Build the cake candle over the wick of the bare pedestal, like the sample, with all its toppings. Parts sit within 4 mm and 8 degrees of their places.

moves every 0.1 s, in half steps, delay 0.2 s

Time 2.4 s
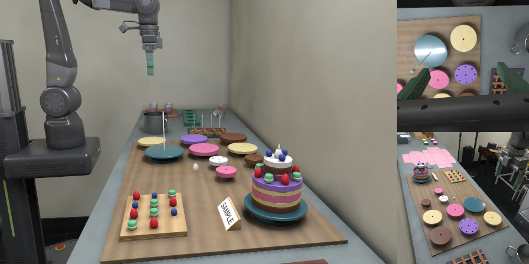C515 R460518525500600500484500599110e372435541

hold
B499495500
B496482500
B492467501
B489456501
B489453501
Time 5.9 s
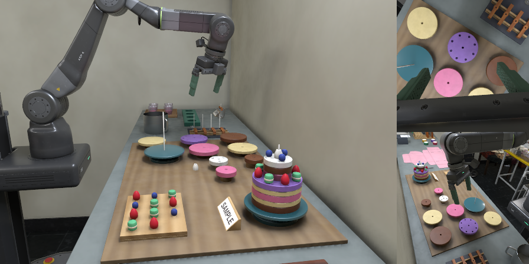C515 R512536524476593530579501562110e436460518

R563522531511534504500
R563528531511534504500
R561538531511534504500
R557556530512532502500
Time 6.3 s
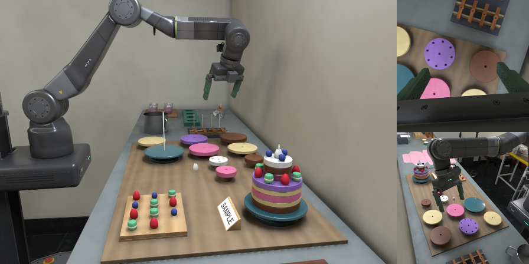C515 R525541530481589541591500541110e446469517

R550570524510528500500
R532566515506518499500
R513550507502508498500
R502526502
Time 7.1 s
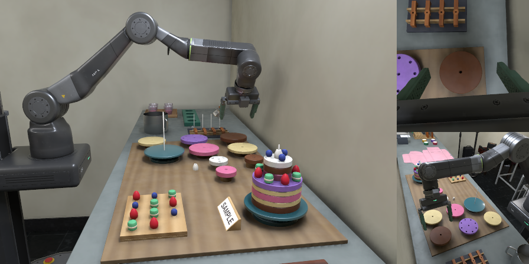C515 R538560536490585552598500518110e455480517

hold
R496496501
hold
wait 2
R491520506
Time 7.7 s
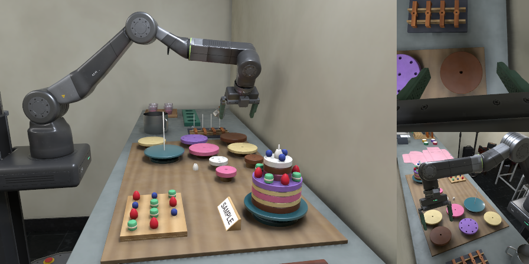C515 R538559536490585552598500518110e455480517

R484540509
R486548507
R491550504
R495550503
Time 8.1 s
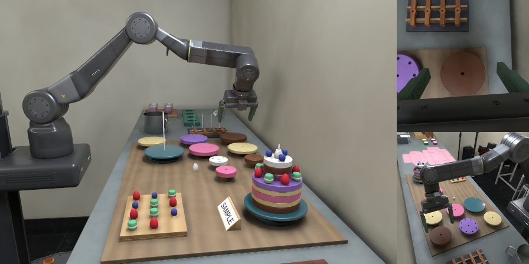C515 R536565538490585552598500518110e456480518

R498548502
R498542500
R498532500
R498516500
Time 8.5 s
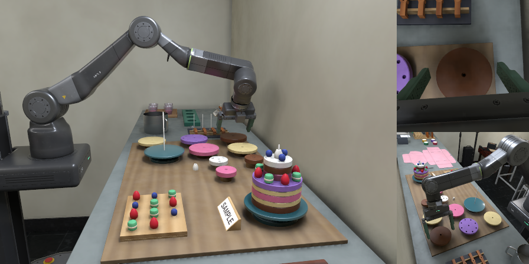C515 R536577538490585552598500518110e458485518

hold
hold
R498498502500502500486
hold
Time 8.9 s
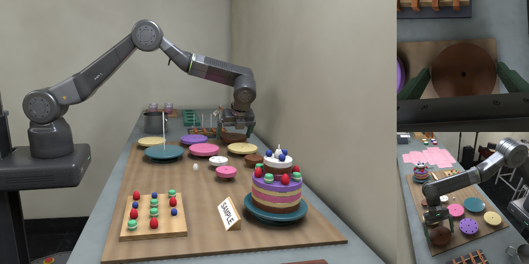C515 R536580538490585552598500518110e459486518

hold
hold
hold
hold
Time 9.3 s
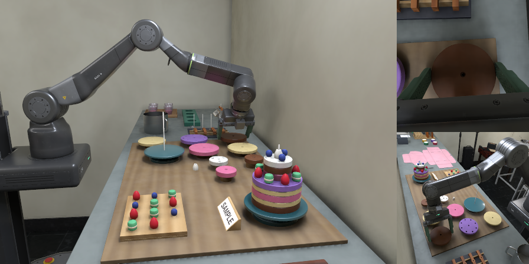C515 R536580538491585552598500517103e459485518

R498474500500498500490
R496446497
R489422494
R480408488
R464410476
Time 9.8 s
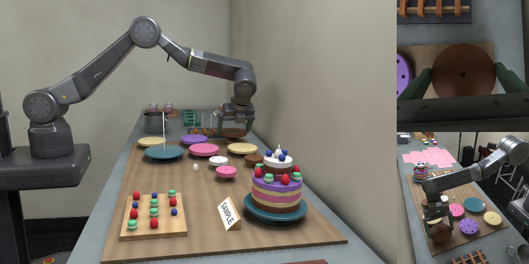C515 R534567537490585552598500518103e456481518

R450420465
R437436457
R428450451
R423462448500500500500
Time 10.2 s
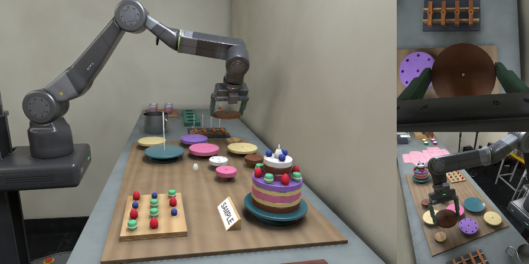C515 R525553530491585552598500518103e444467514

R421468445
R419472445
R419472447
R419472447
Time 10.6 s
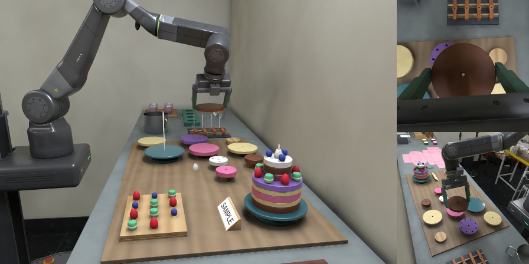C515 R508546518491585552598500518103e431456509

R419472445
R419472445
R419476445
R419484445
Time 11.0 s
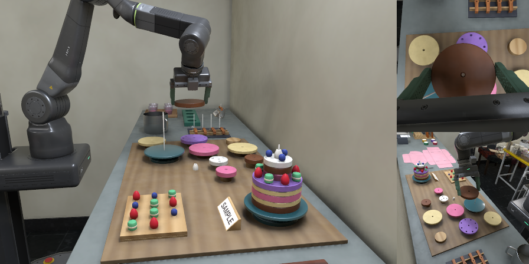C515 R490540506491585552598499518103e417448505

R424496450
R446512465
R469522480
R487518491
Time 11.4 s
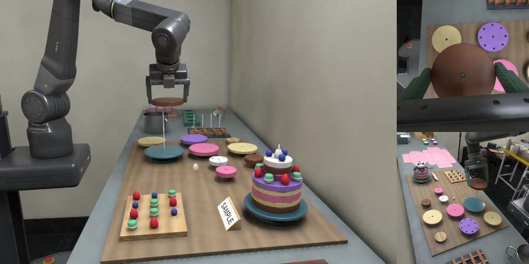C515 R475539496491585552598499518103e407444503

hold
hold
R498498502
R498500502
R498512502
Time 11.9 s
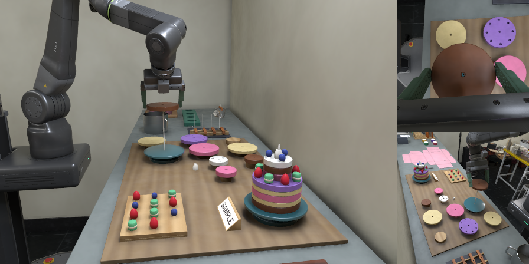C515 R473541494491585552598500518103e408444502

R499524504
R499532504
R498540502
R498554500
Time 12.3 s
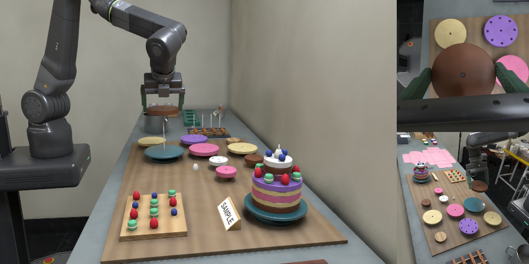C515 R473546495490585552598500518103e410445501

R498568500
R498574502
R498574502
R498570502
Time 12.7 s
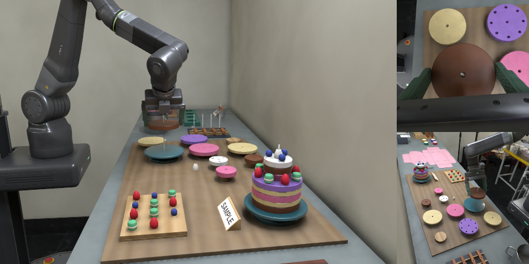C515 R473563495490585552598500518103e418449499

R498562502
R498548502
R498530500
R498514500
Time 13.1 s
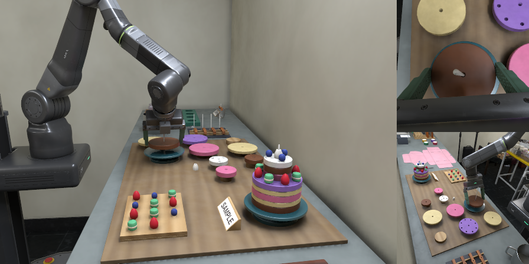C515 R473575495490585552598500518103e426454496

hold
hold
R498500502500500500510
hold
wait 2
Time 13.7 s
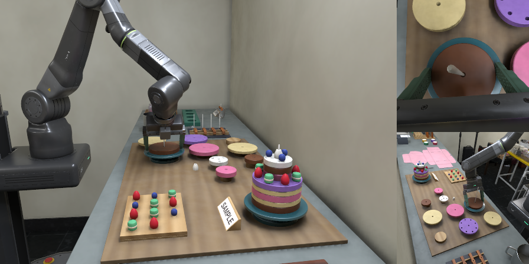C515 R473577495490585552598500518103e427455495

hold
hold
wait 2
R500474492
R501446484
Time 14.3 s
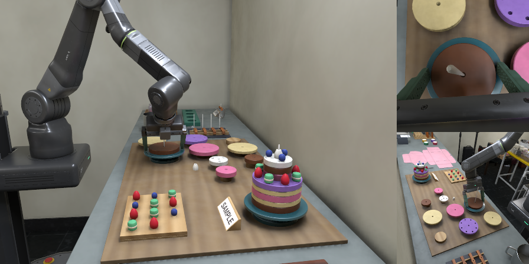C515 R473577495490585552598500518110e428455495

R493422496500504500500
R482414519500506500500
R472424549500508500500
R465442574500510500500
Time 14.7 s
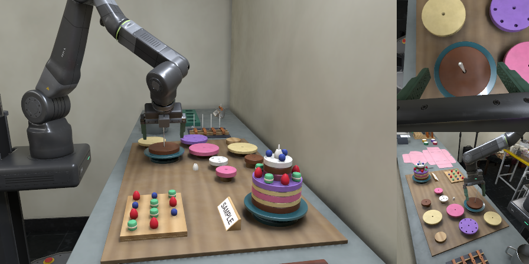C515 R471560496492585552599500515110e417449498

R462458588500510500500
R461474592500510500500
R461500590502510500500
R463528582502510500500
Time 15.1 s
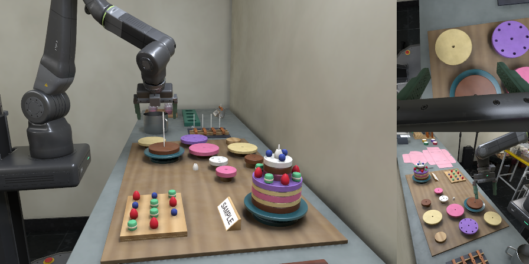C515 R464553512496585552600500508110e401441508

R471560562500508500500
R482578539
R492572519
R497554505
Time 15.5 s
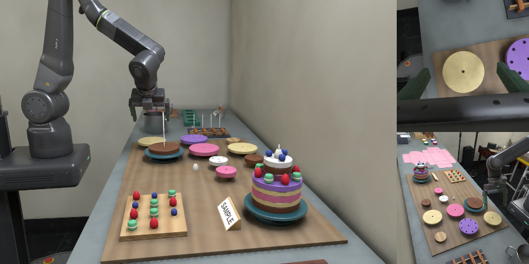C515 R458564526499585553600500502110e403441512

R498528502
R498508500500502500500
R498498500
hold
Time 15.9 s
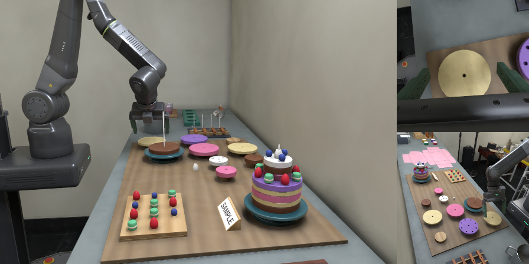C515 R458572527499585553600500502110e409444512

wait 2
R500500502
hold
R500500500
hold
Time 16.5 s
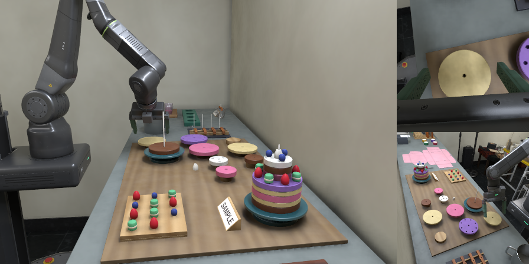C515 R458572527499585553600500501110e409444512

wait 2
R498516500
R498534498
R500538498
R500530500
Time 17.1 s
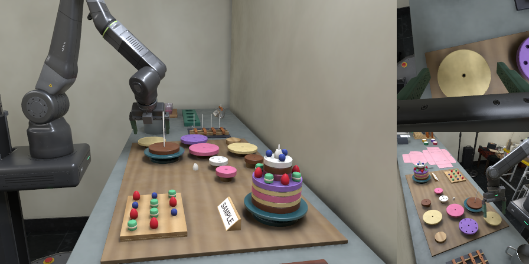C515 R458576527499585553600500502110e413445512

R498516502
hold
hold
R498498500
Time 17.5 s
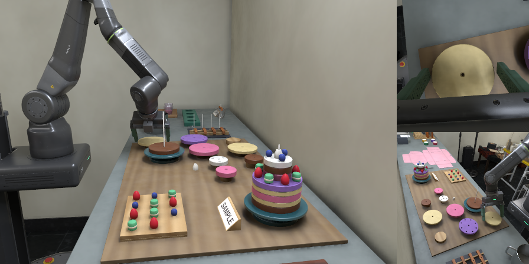C515 R458580527499585553600500502110e417447511

R498498500500500500486
hold
hold
hold
hold
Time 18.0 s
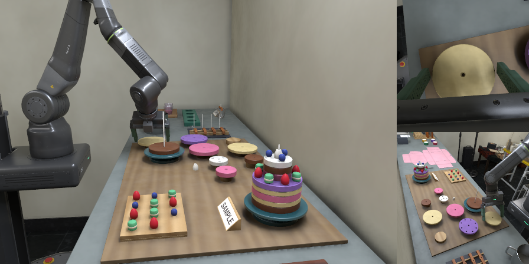C515 R458580527499585553600500502104e417447511

hold
hold
R498500500500500498492
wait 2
R498472500
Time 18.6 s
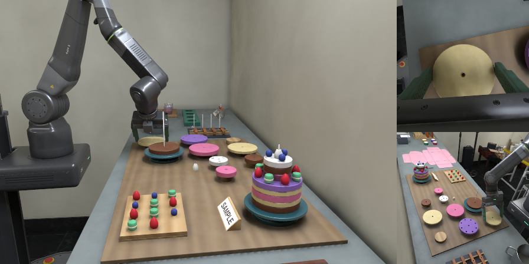C515 R458580527499585553600500501102e417447511

R500442500
R498416502
R498402500
R502396490
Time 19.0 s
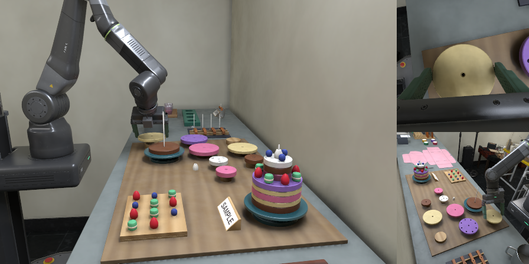C515 R458569527500585553600500501102e406442512

R508398479
R520408461
R528420444
R535440427
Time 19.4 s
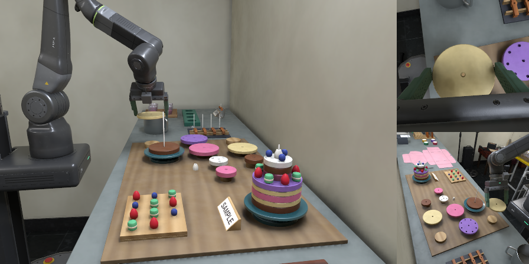C515 R460549523500585553600499501102e391438512

R540462414
R542482411
R542496415
R529514438
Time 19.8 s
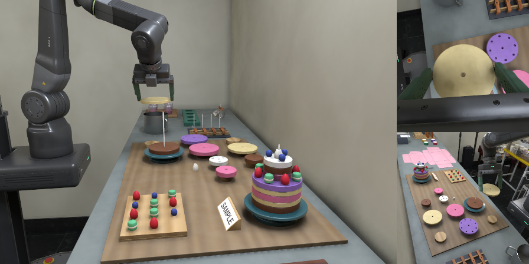C515 R469537504500585553600500501102e396439507

R515528466
R504520489
R500506498
R498500502
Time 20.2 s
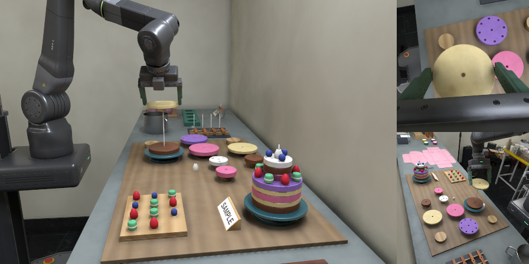C515 R474541494499585553600500502102e404442502

hold
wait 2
R497498504
hold
hold
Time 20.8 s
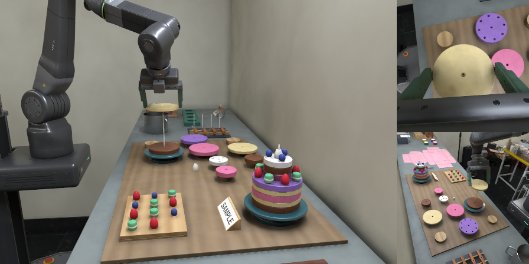C515 R473541495500585553600500502102e404442502

hold
R500510500
R500522500
R500530502
R498536502
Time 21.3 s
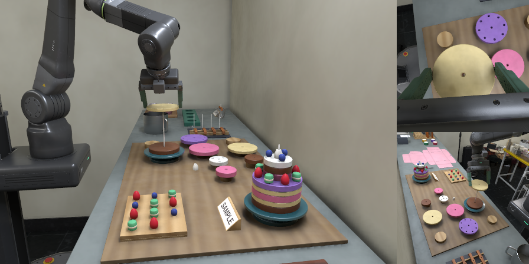C515 R474543495500585553600500502102e405443502

R498548502
R498560502
R498568500
R498570500
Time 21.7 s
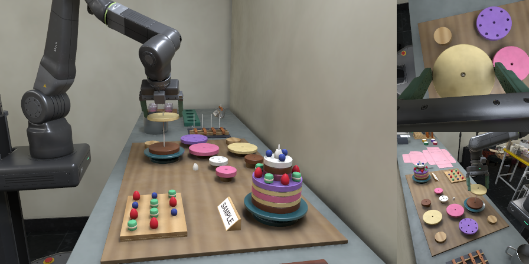C515 R474553495499585553600500502102e411446500

R498564502
R498556502
R498542502
R498528502
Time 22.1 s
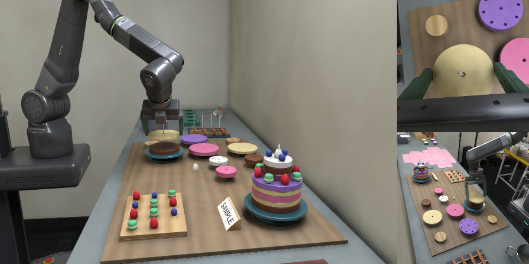C515 R474568495499585553600500502102e420451497

R498512502
hold
hold
R498500502500500500510
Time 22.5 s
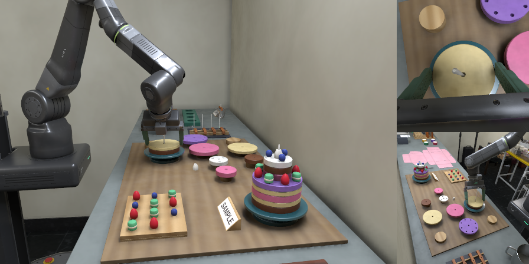C515 R474573495499585553600500502102e422452496

hold
hold
hold
hold
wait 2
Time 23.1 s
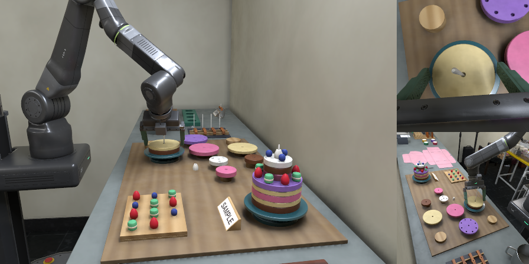C515 R474573495499585553600500502110e423452496

hold
R498470502
R498438502
R498412502
R500398500
R510392502500504500500
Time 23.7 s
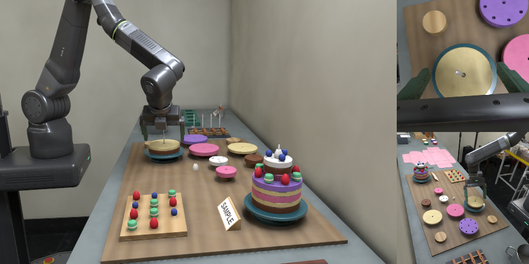C515 R474565495499585553600500501110e415448498

R525398507500510500500
R553428513500520500500
R580462516500530500500
R596502519500534500500
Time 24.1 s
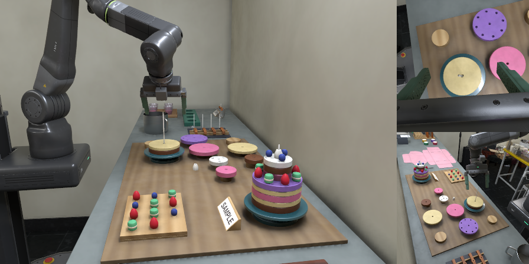C515 R478542495502585553600500496110e407443502

R596538519500534500500
R582566517500530498500
R565584513500526498500
R543596509500518498500
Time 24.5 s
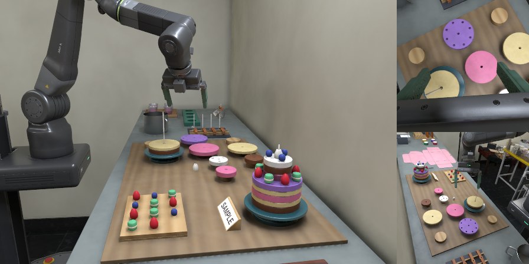C515 R500547500516585550595500469110e418448502

R527600506500512498500
R512584502
R502558500
R498530500
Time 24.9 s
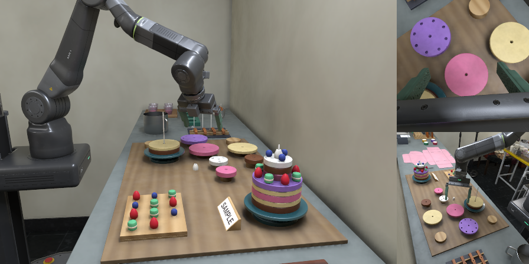C515 R508568501521585549592500460110e430456501

R498508502500502500500
hold
R498498502
R498502500
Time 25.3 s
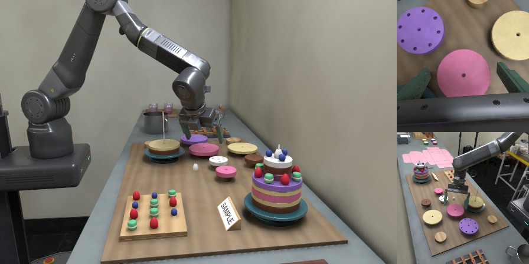C515 R508572501522585549591500459110e432458500

R498518500
R498534502
R496536501
R496530501
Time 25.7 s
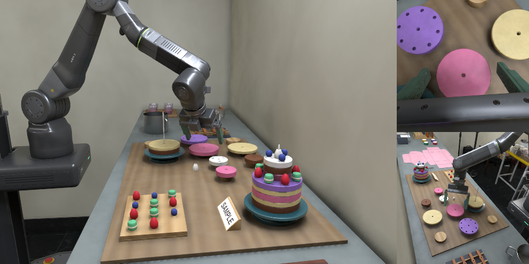C515 R508576501522585549591500459110e434460499

R498516500
hold
hold
hold
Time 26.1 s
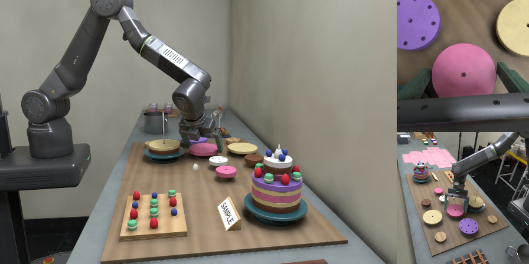C515 R508580501522585549591500459110e436462499

R498498502500500500486
hold
hold
hold
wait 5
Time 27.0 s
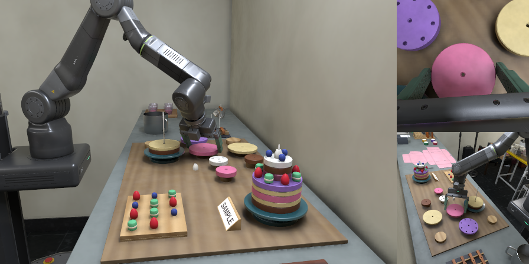C515 R508580501521585549591500459103e436462499

hold
R498472502498500500490
R498442502
R498416502
R496402501
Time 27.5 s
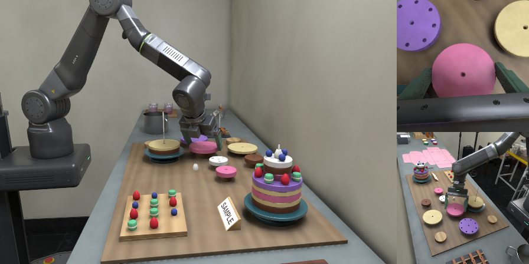C515 R508572501522585548591500459103e433459500

R488396500
R478398498
R460406494
R441418490
